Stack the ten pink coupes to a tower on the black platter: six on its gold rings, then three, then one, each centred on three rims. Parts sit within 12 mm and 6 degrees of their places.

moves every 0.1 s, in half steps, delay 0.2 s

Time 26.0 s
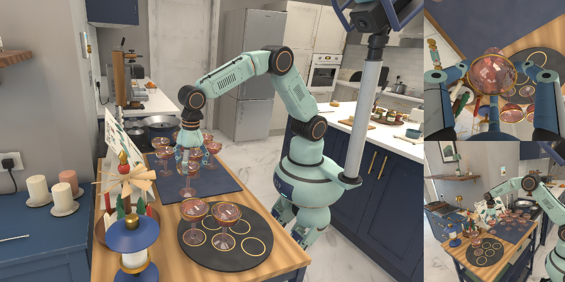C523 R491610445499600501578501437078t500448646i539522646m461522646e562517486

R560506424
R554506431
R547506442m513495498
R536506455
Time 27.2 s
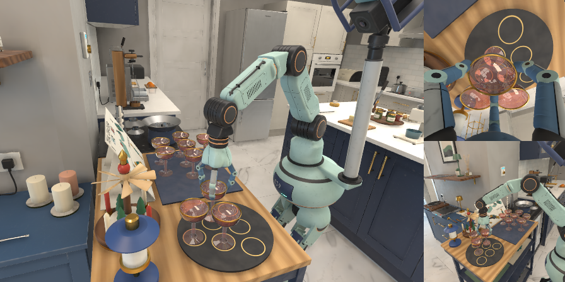C523 R510613421500600500578500437078t500448646i539522646m461522646e569517477

R501508496
R504516491
R506520493
R503516497
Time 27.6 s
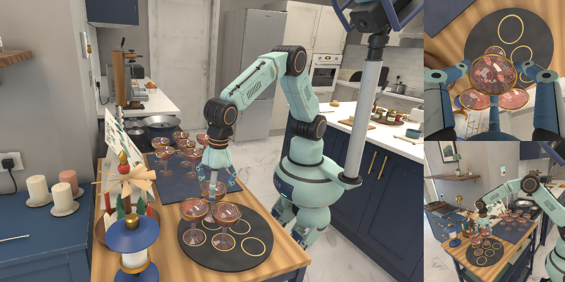C523 R510615420500600500578500437078t500448646i539522646m461522646e568517476

R500512498
R500508500
R500504500
R500502500
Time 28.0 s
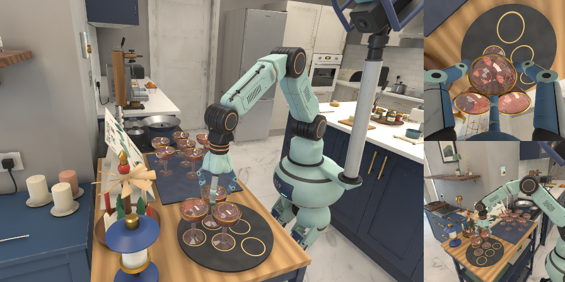C523 R511617419500600500578500437078t500448646i539522646m461522646e568518475

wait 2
Rt500506500i490496499m509496499
Rt500502500i497499500m503499500
Rt500499500i501500500m499501500
Rt500497500i503501500m497501500
Rt500496500i503501500m497502500
hold
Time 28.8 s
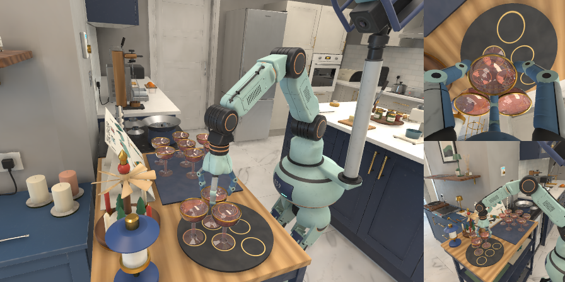C523 R511618419500600500578500437081t500447646i541523647m460523647e568518475

Rt500500499
Rt500502500i501501500
R500498500
R500482500
R499464506t500501500i503502500m497502500
